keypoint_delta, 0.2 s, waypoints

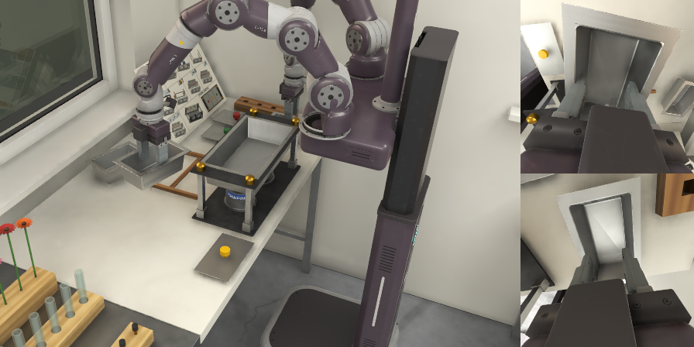R 152 984 1876, 1 100 -1, 42 0 91, 44. L -249 822 1284, -1 100 0, -77 -1 63, 58. Base. Camera 1861, 2 55 83, 100 -4 0

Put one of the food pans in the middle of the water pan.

R500500500 L546480546513500516492499483 B500500500
